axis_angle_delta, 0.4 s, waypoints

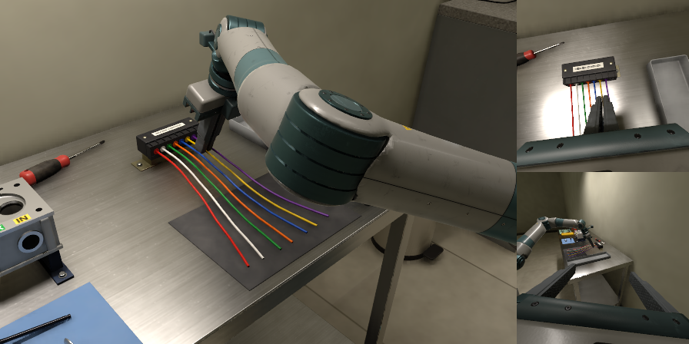R 578 -169 308, 18 93 -32, 97 -23 -12, 128. L 616 591 54, 40 11 -91, 27 -96 0, 4. Base. Camera -176 893 542, 74 -40 -55, -46 -89 3

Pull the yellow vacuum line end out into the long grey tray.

right position: 0.0 0.0 0.0; rotation: 0.69 -0.61 0.38 0.1
left position: 3.5 1.1 -0.7; rotation: 0.12 -0.99 -0.11 0.4; gripper: 0.7
